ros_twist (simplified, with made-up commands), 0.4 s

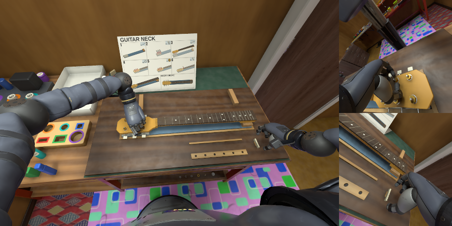R 334 -457 906, 0 0 -100, 100 -9 0, 36, tips 15 11 125, 15 82 126, 6 43 74, -10 40 66, -22 39 60. L 477 92 905, -2 -1 -100, 97 23 -2, 11, tips 19 -28 107, 17 -65 108, 6 -44 68, -10 -40 60, -21 -40 54. Base. Head -9 54. Camera 122 -12 1492, 58 -9 -81, -16 -99 0

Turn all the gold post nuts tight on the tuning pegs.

right_twist: {linear: {x: 0.000, y: 0.000, z: 0.000}, angular: {x: 0.00, y: 0.00, z: 0.00}}
right_gripper: {position: 0.036}
right_thumb: {thumb_x: 0.000, thumb_y: 0.000, thumb_z: 0.000}
right_index: {index_x: 0.000, index_y: 0.000, index_z: 0.000}
right_middle: {middle_x: 0.000, middle_y: 0.000, middle_z: 0.000}
right_ring: {ring_x: 0.000, ring_y: 0.000, ring_z: 0.000}
right_little: {little_x: 0.000, little_y: 0.000, little_z: 0.000}
left_twist: {linear: {x: 0.000, y: -0.004, z: 0.016}, angular: {x: 0.00, y: 0.00, z: 0.05}}
left_gripper: {position: 0.009}
left_thumb: {thumb_x: 0.000, thumb_y: 0.000, thumb_z: 0.000}
left_index: {index_x: 0.000, index_y: 0.000, index_z: 0.000}
left_middle: {middle_x: 0.000, middle_y: 0.001, middle_z: 0.008}
left_ring: {ring_x: 0.000, ring_y: 0.001, ring_z: 0.004}
left_little: {little_x: 0.000, little_y: 0.000, little_z: 0.003}
cmd_vel: {linear: {x: 0.000, y: 0.000}, angular: {z: 0.000}}
head: {pan: 0.00, tilt: 0.00}
